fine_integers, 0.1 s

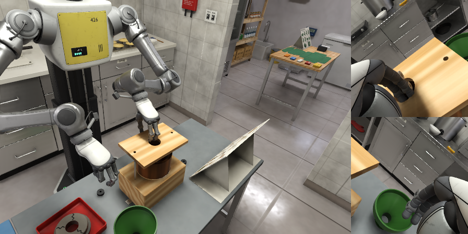R 619 -244 264, 0 0 -100, 98 18 0, 37, tips 14 24 134, 26 77 135, 7 78 135, -11 44 71. L 547 -3 276, 0 -1 -100, -100 0 0, 48, tips 13 -19 134, 26 -83 135, 7 -83 135, -11 -47 60. Base. Camera 1096 -488 865, -53 64 -56, 72 68 10
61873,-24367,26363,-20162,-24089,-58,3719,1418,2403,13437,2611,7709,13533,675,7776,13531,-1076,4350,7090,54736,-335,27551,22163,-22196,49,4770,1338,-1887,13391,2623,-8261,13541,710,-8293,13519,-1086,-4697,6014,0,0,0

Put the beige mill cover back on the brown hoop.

61867,-24386,26369,-20168,-24097,-42,3770,1395,2416,13435,2647,7724,13519,676,7765,13530,-1073,4368,7095,54667,-223,27078,22371,-22183,18,3298,1838,-6586,11591,2345,-5705,12850,589,-5824,12674,-1085,-4636,6052,-8,-9,-1
